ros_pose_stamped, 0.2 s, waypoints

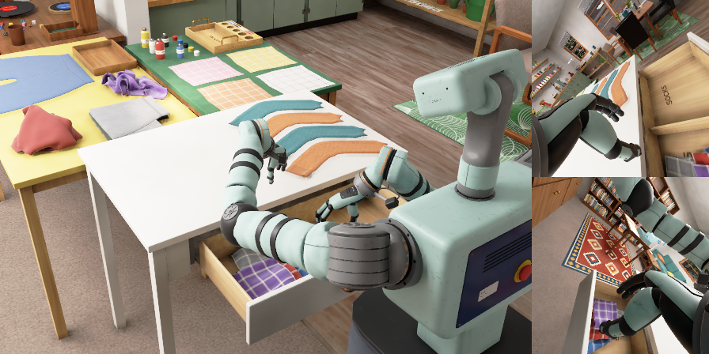R 335 30 1000, 3 6 -100, 53 85 7, 52, tips 13 7 104, 18 71 105, 3 71 105. L 605 19 1001, 3 -6 -100, -50 86 -7, 52, tips 13 -7 104, 18 -72 105, 3 -72 105. Base. Camera -464 784 1853, 69 -47 -55, -55 -83 2
right_pose: {position: {x: 0.3355, y: 0.0297, z: 1.0001}, orientation: {x: 0.276, y: 0.961, z: 0.032, w: 0.008}}
right_gripper: {position: 0.0518}
right_thumb: {thumb_x: 0.0129, thumb_y: 0.0069, thumb_z: 0.1044}
right_index: {index_x: 0.0175, index_y: 0.0713, index_z: 0.1051}
right_middle: {middle_x: 0.0030, middle_y: 0.0714, middle_z: 0.1050}
left_pose: {position: {x: 0.6050, y: 0.0189, z: 1.0015}, orientation: {x: -0.260, y: 0.965, z: -0.035, w: 0.007}}
left_gripper: {position: 0.0518}
left_thumb: {thumb_x: 0.0127, thumb_y: -0.0072, thumb_z: 0.1045}
left_index: {index_x: 0.0181, index_y: -0.0718, index_z: 0.1052}
left_middle: {middle_x: 0.0035, middle_y: -0.0715, middle_z: 0.1052}
base: {forward: 0.0000, left: 0.0000, turn_left: 0.000}

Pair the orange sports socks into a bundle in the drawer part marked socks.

right_pose: {position: {x: 0.3355, y: 0.0292, z: 1.0001}, orientation: {x: 0.276, y: 0.961, z: 0.032, w: 0.009}}
right_gripper: {position: 0.0519}
right_thumb: {thumb_x: 0.0130, thumb_y: 0.0068, thumb_z: 0.1044}
right_index: {index_x: 0.0175, index_y: 0.0712, index_z: 0.1050}
right_middle: {middle_x: 0.0031, middle_y: 0.0715, middle_z: 0.1050}
left_pose: {position: {x: 0.6051, y: 0.0186, z: 1.0015}, orientation: {x: -0.260, y: 0.965, z: -0.035, w: 0.007}}
left_thumb: {thumb_x: 0.0127, thumb_y: -0.0071, thumb_z: 0.1045}
left_index: {index_x: 0.0181, index_y: -0.0715, index_z: 0.1052}
left_middle: {middle_x: 0.0036, middle_y: -0.0711, middle_z: 0.1051}
base: {forward: 0.0000, left: -0.0616, turn_left: -0.002}
